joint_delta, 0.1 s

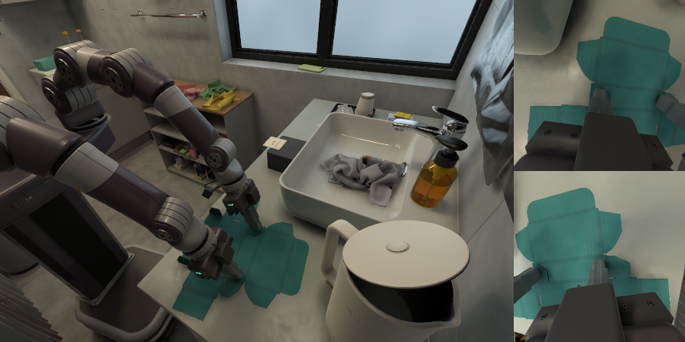R joints -12 62 13 63 8 18 5, 643 -59 18, 38 12 -92, 2 -99 -12, 0. L joints -8 59 22 56 16 21 -9, 647 81 20, 38 -15 -91, -8 -99 13, 0. Torso joints 701. Base. Camera 816 -295 559, -28 71 -64, 95 31 -7

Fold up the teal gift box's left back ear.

R504474496520432518561501 L499506499497498500503500 B500500500
